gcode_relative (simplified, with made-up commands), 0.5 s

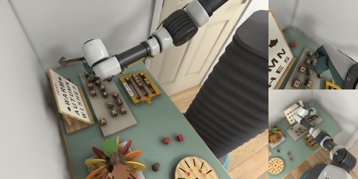R 441 -556 61, 0 0 -100, -38 -93 0, 14, tips 16 26 124, 15 68 125, 7 43 74, -10 40 66, -21 39 60. Base. Camera 707 -90 597, -50 -38 -78, -68 73 8

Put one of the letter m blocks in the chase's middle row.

G91 G1 X-0.9 Y1.0 Z-7.2 A0.0 B0.0 C0.0 S9.0
M100 (thumb) -0.3 4.9 -1.5
M100 (index) 0.7 -4.7 -1.5
M100 (middle) 0.0 -0.1 -1.1
M100 (ring) 0.0 0.1 -1.0
M100 (little) -0.2 0.5 -1.1
